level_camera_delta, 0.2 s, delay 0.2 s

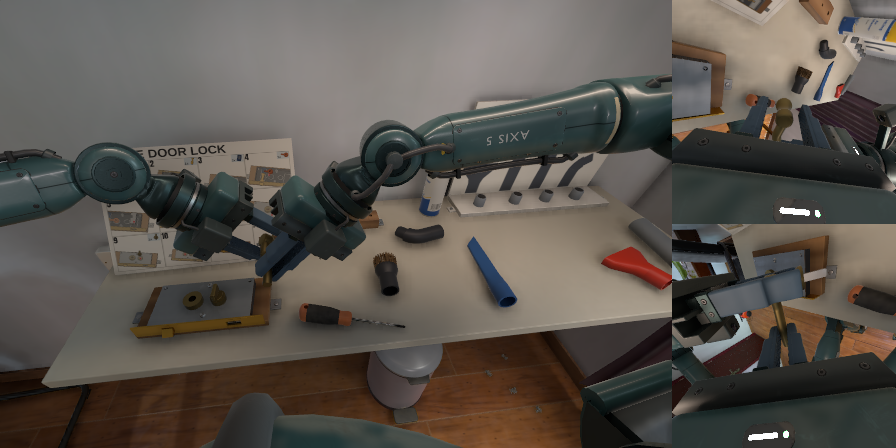R -86 292 245, -69 71 -17, 68 71 17, 11. L -93 308 303, 69 70 17, 68 -71 16, 44. Base. Head -14 41. Camera 440, 0 66 75, 100 0 0

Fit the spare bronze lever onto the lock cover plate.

R500500500500500500489 L500500500500500500456
